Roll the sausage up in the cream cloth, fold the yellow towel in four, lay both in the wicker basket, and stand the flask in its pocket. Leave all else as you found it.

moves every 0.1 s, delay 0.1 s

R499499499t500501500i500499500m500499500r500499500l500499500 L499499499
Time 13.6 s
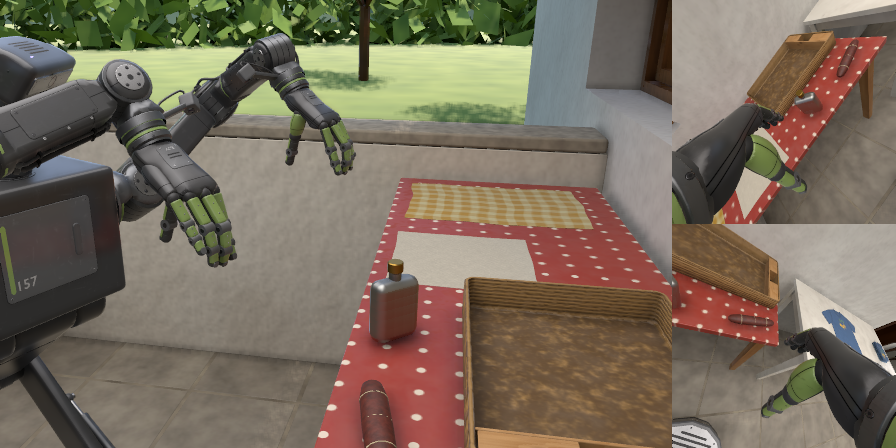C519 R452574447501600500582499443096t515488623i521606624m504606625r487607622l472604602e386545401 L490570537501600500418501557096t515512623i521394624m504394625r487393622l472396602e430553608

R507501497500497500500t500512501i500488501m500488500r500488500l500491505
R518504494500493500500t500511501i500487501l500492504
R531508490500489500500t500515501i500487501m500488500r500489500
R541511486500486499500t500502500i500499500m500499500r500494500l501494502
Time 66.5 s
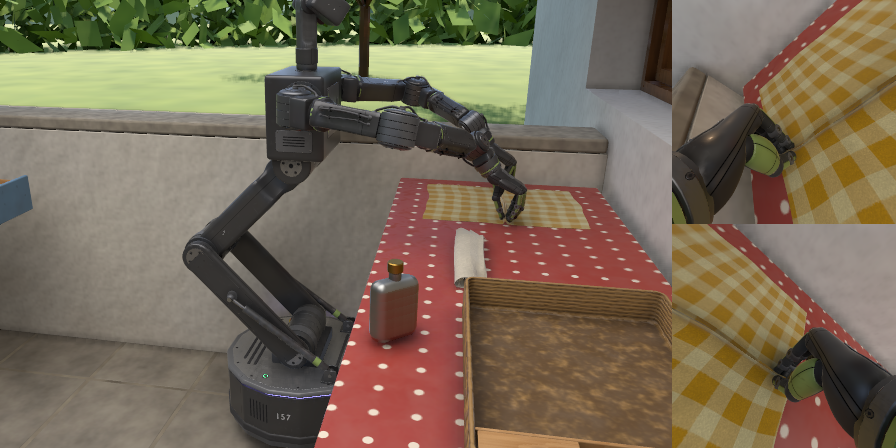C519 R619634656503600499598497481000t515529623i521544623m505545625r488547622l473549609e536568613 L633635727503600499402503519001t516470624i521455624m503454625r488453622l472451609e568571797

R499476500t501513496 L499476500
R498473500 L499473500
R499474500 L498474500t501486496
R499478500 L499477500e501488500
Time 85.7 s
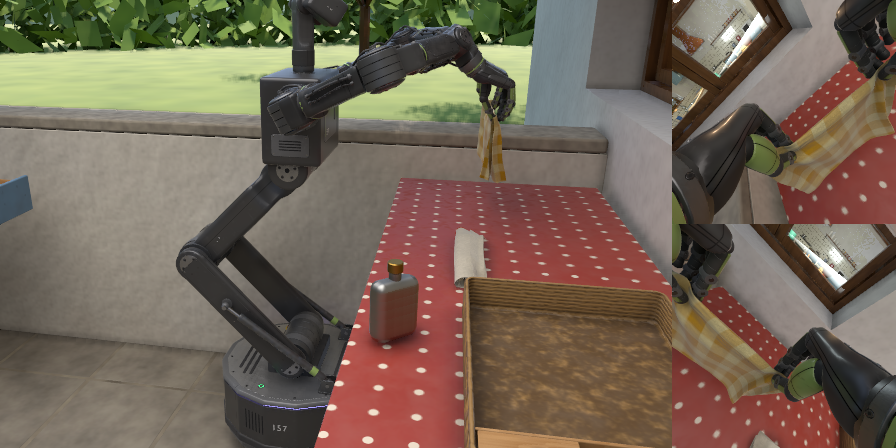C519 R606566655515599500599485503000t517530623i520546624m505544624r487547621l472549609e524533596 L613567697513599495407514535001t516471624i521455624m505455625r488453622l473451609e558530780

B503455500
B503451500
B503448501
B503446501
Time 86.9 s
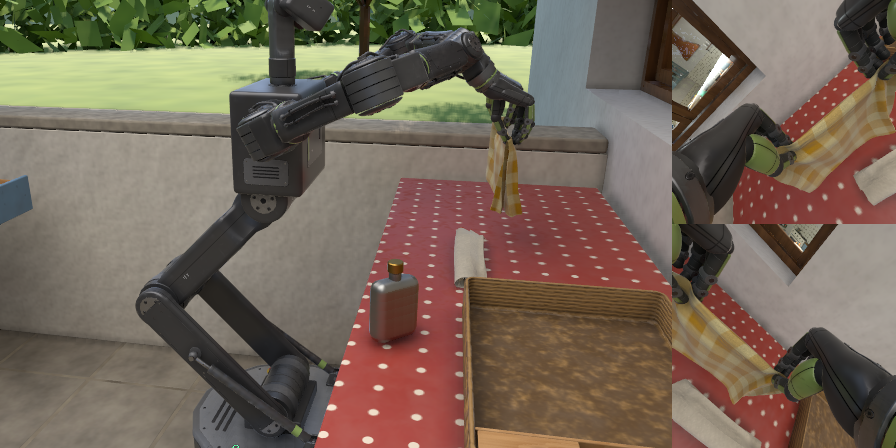C519 R596566583515599501599485503000t517530623i520546624m505544624r487547621l472549609e515533524 L604567625513599495407514534001t516471624i521455624m505455625r488453622l473451609e548530708

B504430501
B504430500
B504430500
B504430501
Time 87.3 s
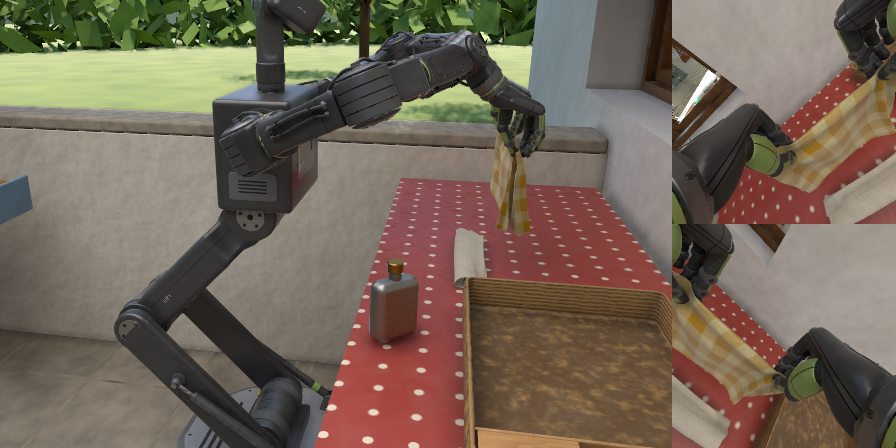C519 R592566553515599501599485504000t517530623i520546624m505544624r487547621l472549609e511533494 L600567595513599495407514534001t516471624i521455624m505455625r488453622l473451609e544530679

B504431501
B504432501
B504434501
B504435501
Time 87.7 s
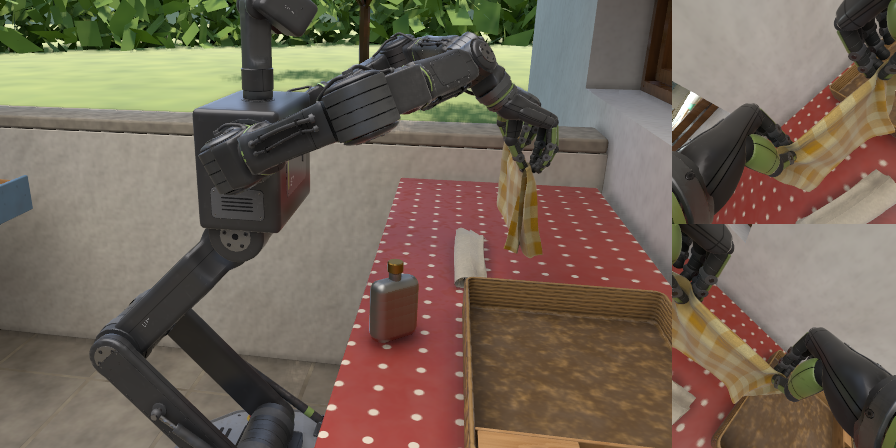C519 R589566524515599501599485504000t517530623i520546624m505544624r487547621l472549609e507533465 L596567566513599495407514534001t516471624i521455624m505455625r488453622l473451609e540530649

B503437500
B503440500
B503443501
B504445501
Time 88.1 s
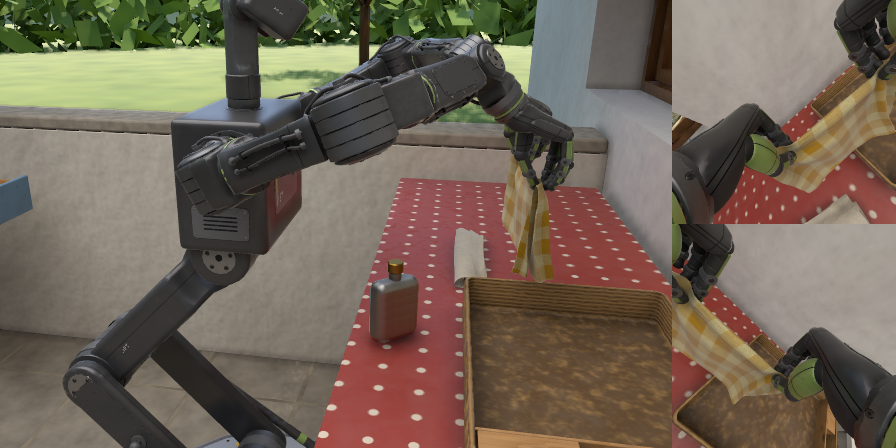C519 R585566497515599501599485504000t517530623i520546624m505544624r487547621l472549609e504533438 L593567539513599495407514534001t516471624i521455624m505455625r488453622l473451609e536530622

B503449501
B503452500
B503456500
B503459501
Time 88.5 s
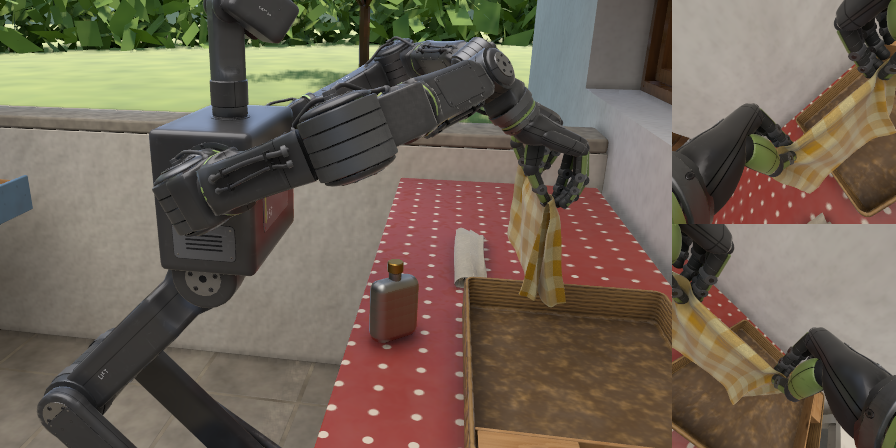C519 R583566475514599501599485504000t517530623i520546624m505544624r487547621l472549609e501533415 L590567517513599495407514534001t516471624i521455624m505455625r488453622l473451609e533530600

B502463501
B501468500
B501472500
B501476500
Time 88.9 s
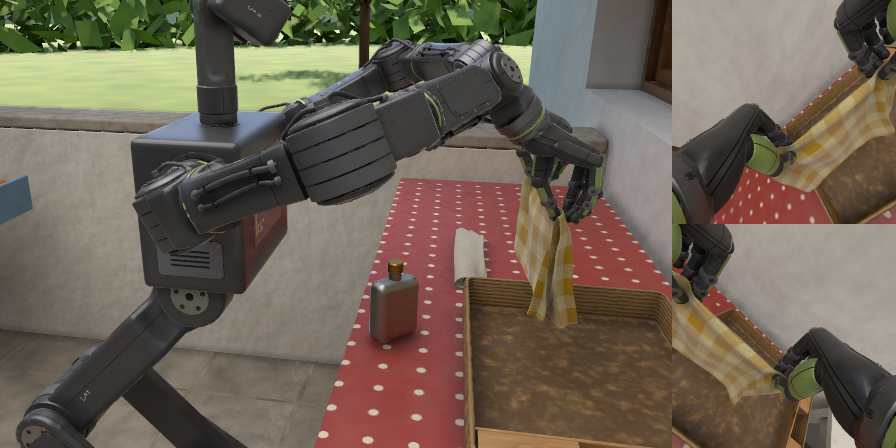C519 R581566458514599501599485504000t517530623i520546624m505544624r487547621l472549609e500533399 L588567500513599495407514533001t516471624i521455624m505455625r488453622l473451609e531530584

B501481501
B501486500
B501491500
B501495500
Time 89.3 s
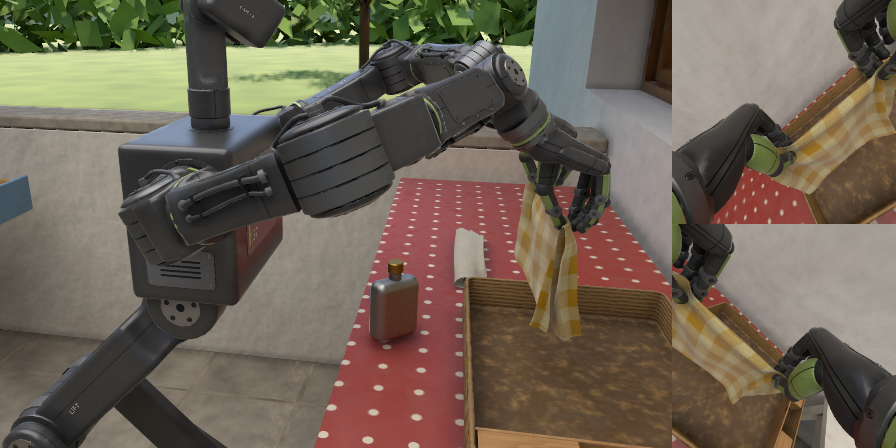C519 R580566450515599501599485504000t517530623i520546624m505544624r487547621l472549609e499533391 L587567492513599495407514533001t516471624i521455624m505455625r488453622l473451609e530530576

hold
hold
hold
hold
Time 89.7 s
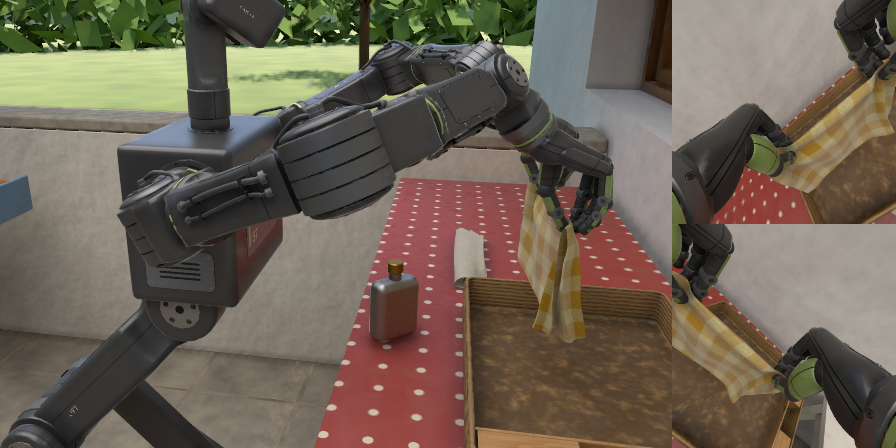C519 R580566449514599501599485504000t517530623i520546624m505544624r487547621l472549609e499533390 L587567491513599495407514533001t516471624i521455624m505455625r488453622l473451609e530530574

hold
R499499500500500500500 L499499500
R499499500 L499499500
hold
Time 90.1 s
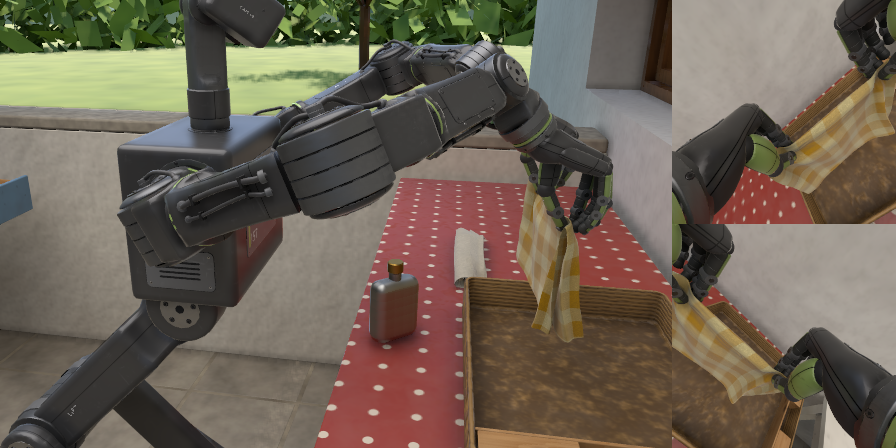C519 R580566449515599501599485505000t517530623i520546624m505544624r487547621l472549609e499533390 L587567491513599495407514533001t516471624i521455624m505455625r488453622l473451609e530530574

hold
hold
hold
hold
hold
